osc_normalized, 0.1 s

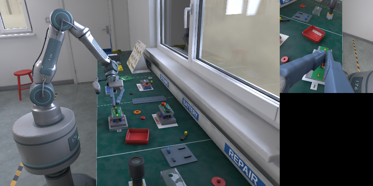R 431 3 123, 17 -74 -65, -97 -24 1, 3. Base. Camera 647 -1026 629, -7 92 -39, 100 5 -5

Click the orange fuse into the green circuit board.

[0.003, -0.001, -0.004, -0.007, 0.000, 0.000, 1.00, 0.000, 0.000, 0.000]
